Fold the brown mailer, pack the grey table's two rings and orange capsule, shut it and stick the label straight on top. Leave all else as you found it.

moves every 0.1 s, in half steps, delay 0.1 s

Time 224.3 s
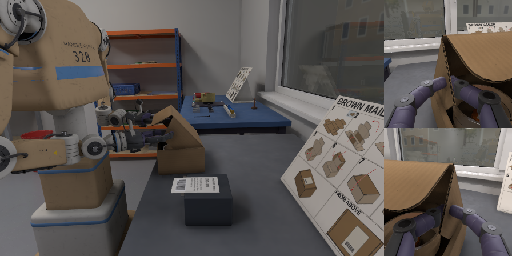C515 R479554439588500548548498412000t500494645i500508645e396539357 L473555491596500473473502404000t500505646i500492646e387532555

R488542501490494486500 L486540496514506490500
R492526502492496494500t500520488i500473485 L492524494509504495500
R497510503 L496508495
hold
hold
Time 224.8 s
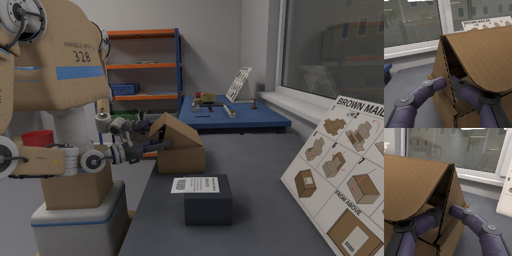C515 R477561439587496550549490414000t500493646i500508645e396539358 L471561490596496471471511405000t500506646i500492646e386533552

R497502503t500516492i500479490 Lt500484491i500523488
R495502504498498501500t500505497i500493497 L499500496500504500500t500494497i500508497
R495502504t500499500i500501500 Lt500501500i500499500
Rt500497500i500503500 Lt500503500i500497500
Rt500495500i500504500 Lt500505500i500495500
R498498501500500500500t500489500i500508500 Lt500513499i500489500
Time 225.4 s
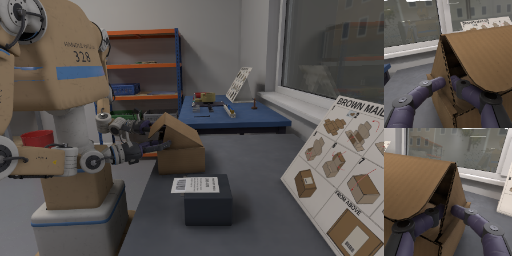C515 R476561439586496550550489414004t500491646i500512646e396539358 L471561490595496469470511405003t500509647i500489646e386533553

Rt500491500i500509500 Lt500510499i500489500
Rt500495500 Li500493500
Ri500501501 Lt500501500i500500501
R486492496t500488500i500510501 L484492501t500513500i500490500
R461480487t500476500i500522500 L459480504t500519500i500483500
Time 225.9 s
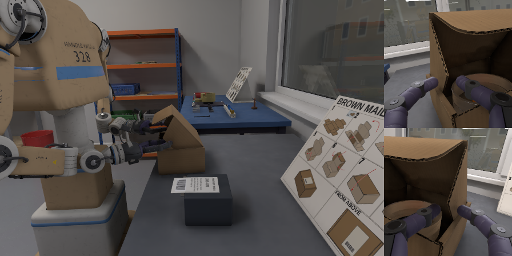C515 R476561439586496550550489414022t500481646i500520646e396539359 L471561490595496469470511405024t500520646i500479647e386533553

R457476473495490504500t500466500i500533500 L448474528507510502500i500484500
R479480456486470510500t500474500i500527500 L455474565518524505500e510422612
R501486446480454516500 L471466577526536509500t500503500
R508488443478448517500 L487450556528542511500
R517490459478448517500 L496432528531546512500
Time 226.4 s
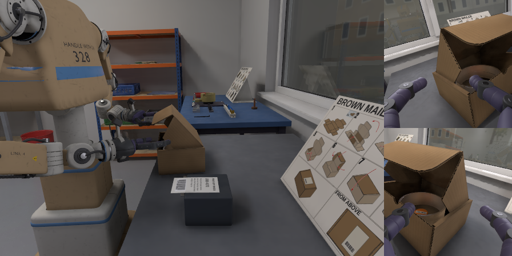C515 R470557430572510569569486429093t500445646i500554647e399530338 L460554502587507452451521415059t500538646i500462647e386518573

R531498487478450517500 L503420510533548511500
R543504506476450517500 L510420491530546510500
R546506514476450517500 L516428470526540509500
R546506516476450517500e614462519 L521444444521532508500
R549506517476450517500 L527466413516524506500
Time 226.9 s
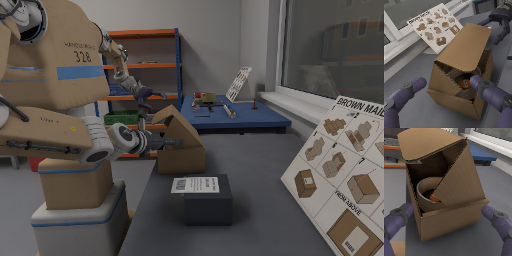C515 R478558430532534588595488470095t500444646i500555647e423513325 L462536499561531428421533448060t500539646i500462647e398483591

R549504517476452517500 L530484395509516504500
R547502519474452518500 L527486388507514504500
R536500516480462516500 L527484386507512504500
R517496509490480509500 L525484386509512504500e619574423
R502494501496494501500 L515486410509510502500
